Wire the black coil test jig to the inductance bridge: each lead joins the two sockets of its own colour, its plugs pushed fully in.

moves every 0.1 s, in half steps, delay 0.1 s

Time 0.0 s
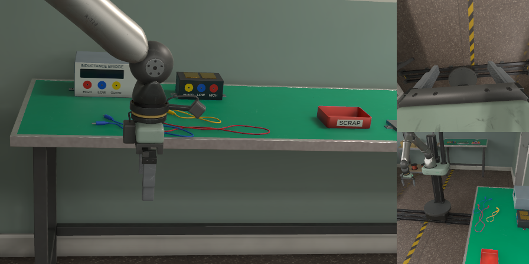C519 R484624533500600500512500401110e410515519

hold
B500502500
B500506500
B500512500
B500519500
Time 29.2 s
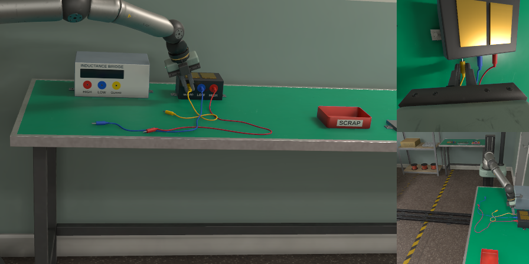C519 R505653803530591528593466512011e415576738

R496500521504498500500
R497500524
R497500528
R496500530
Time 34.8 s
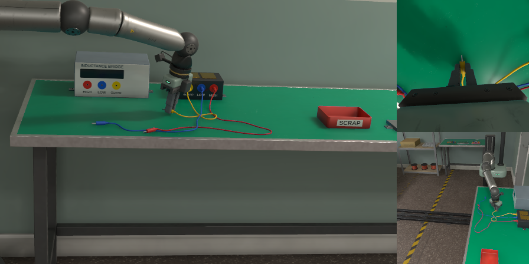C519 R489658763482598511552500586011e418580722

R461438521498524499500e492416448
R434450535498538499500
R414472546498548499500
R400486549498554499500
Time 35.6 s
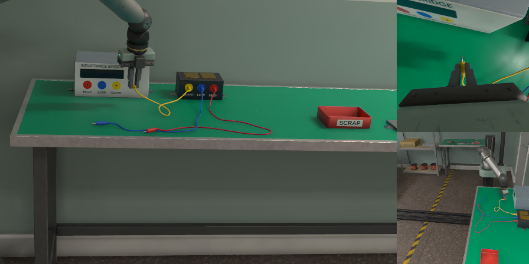C519 R452647783495598519595499530011e407541712

R438522549502534504500
R464526536501520503500
R484524523500508500500
R494514510
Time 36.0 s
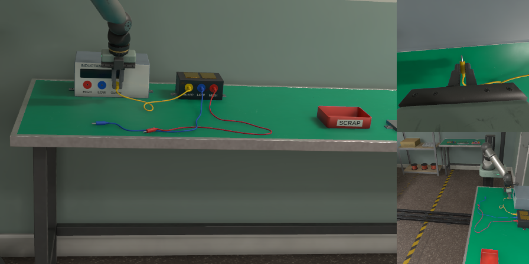C519 R443652791497598520599500513011e406538720

R500504504
hold
R500500500
hold
R501500503
R500500507
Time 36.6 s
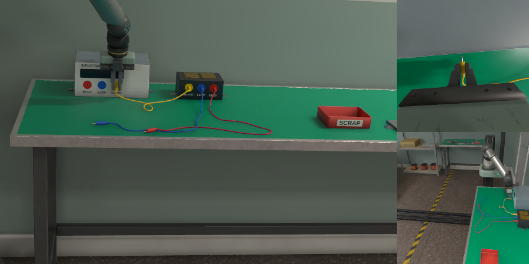C519 R443653791498598520599500513011e406539721

R498502511
R497502512
R498500511502502501500
R498500511
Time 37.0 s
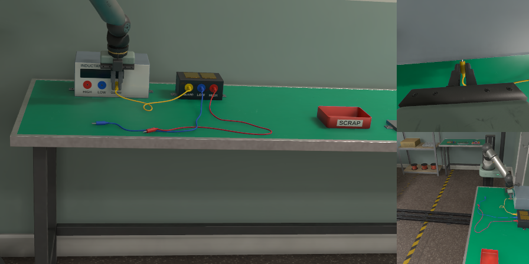C519 R442653794497598520599500513011e406539722

R498500511
R500500512
R498500515503498499500
R497500520
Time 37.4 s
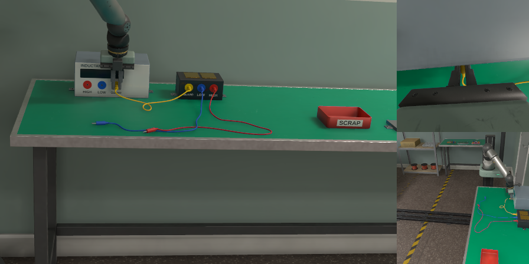C519 R442653795497598520599500512011e406540723

R498500522
R497500524504500500500
R496500526
R496500530
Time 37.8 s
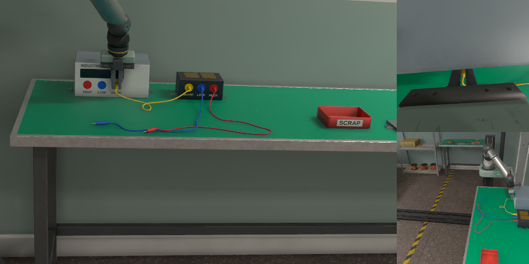C519 R442653796497598521599501513011e406540724

R496500533
R496500533
hold
hold
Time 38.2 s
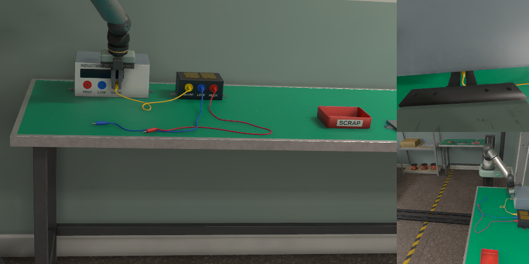C519 R442653797497598520599501512011e406540725

hold
R496500533505500499500
R496498533503500499500
hold
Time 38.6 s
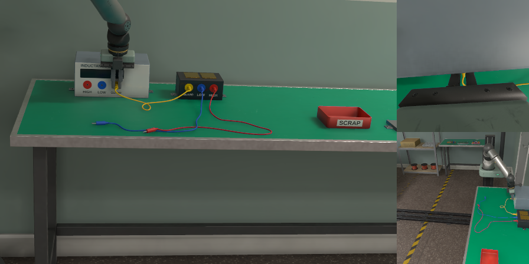C519 R442653797497598518599501512011e406540726

hold
hold
hold
R499500513504500498500
R500500500501500498500
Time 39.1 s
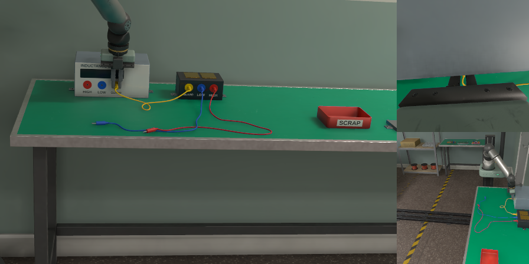C519 R442653797497598517599501512011e406539727

R499500497
hold
hold
R498500499498498499515
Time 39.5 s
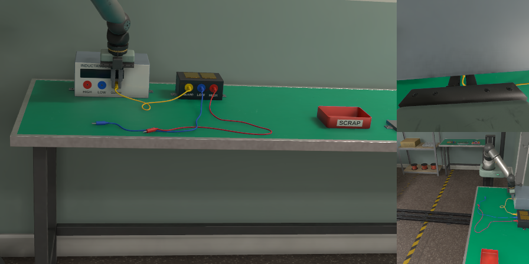C519 R442653797498598518599500512011e405539726

hold
R499500497500500500500
hold
R502488497
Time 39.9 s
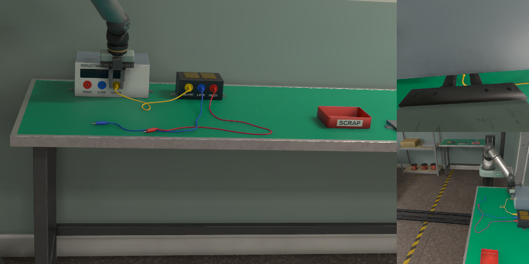C519 R442653797498598518599500513026e405539726

R501470491e494486482
R507460474498490499500
R519462450498472496500
R531474425497454493500
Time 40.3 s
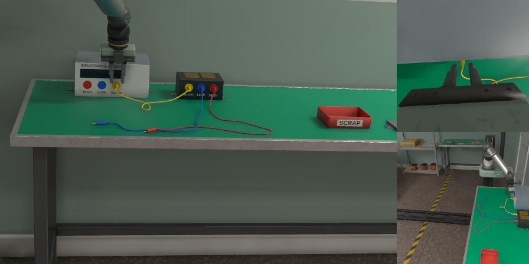C519 R444645791498599517597498522026e404535720

R542490404495436490500
R547502393495424490500
R549508389495420490500
R550508388495420490500
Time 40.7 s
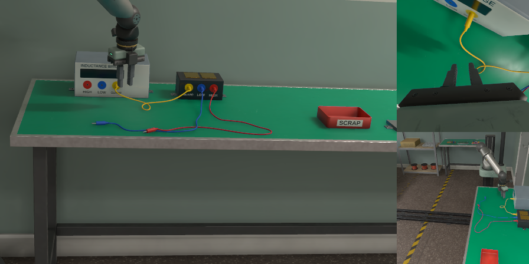C519 R454645768498599512571493570026e405539703

R548508391494422491500
R550508392493422493500e502538431
R550510392494420494500
R549512389493420496500
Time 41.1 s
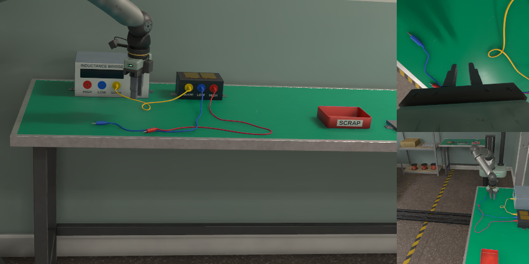C519 R465646743498600506518495598026e405547687

R548512391493420496500
R544518401495426497500
R538530415496438500500
R525536443496458500500
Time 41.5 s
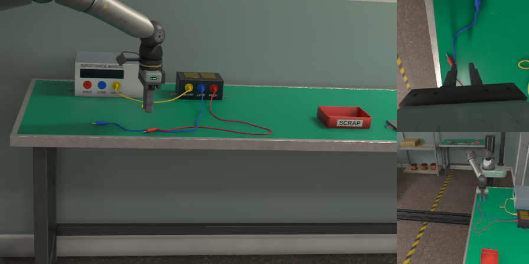C519 R475651721498600501464499593026e405556678

R513536471498478499500
R505526489498490499500
hold
hold
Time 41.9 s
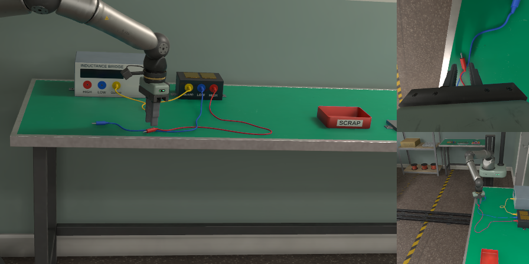C519 R477657717498600499454500589026e406560677

hold
hold
R500506500500500500495
R498512499
R498520499
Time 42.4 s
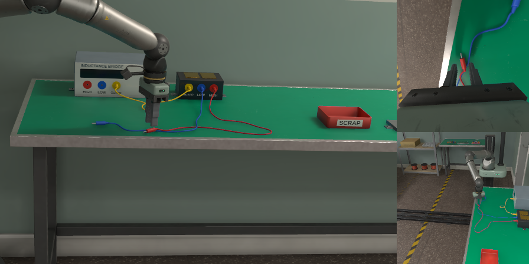C519 R477657717498600499454500589021e407561677

R500522500e503520495
R502520501e502518497
R500514500
R500506500
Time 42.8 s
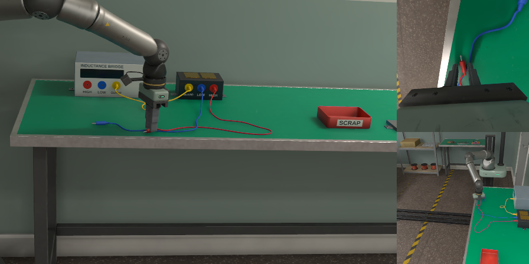C519 R477662717498600499454500589021e407564677

hold
hold
hold
R500500500500500500479
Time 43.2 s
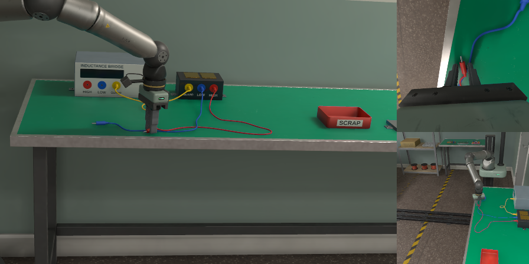C519 R477662717498600499454500589021e407564677

hold
hold
hold
R500494500
R500476500
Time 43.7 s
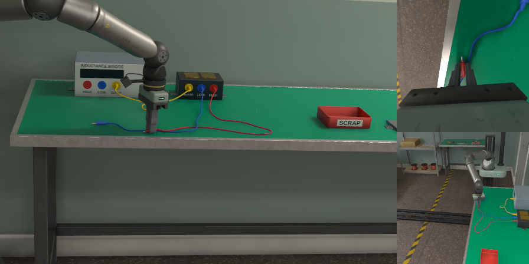C519 R477662717498600499454500589010e407564677

R495456504500504500500
R481444519500518500500
R466444540502534501500
R447460564503552499500
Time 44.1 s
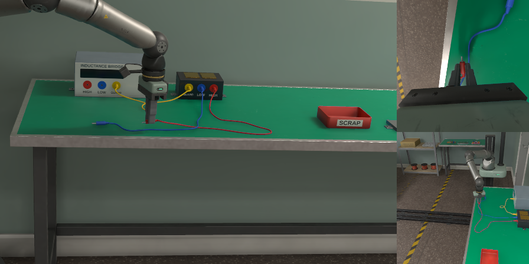C519 R474652720499600499463500593010e404554677

R433478579503564499500e486444522
R426490586502570501500
R426496586502572504500
R425498588503572502500
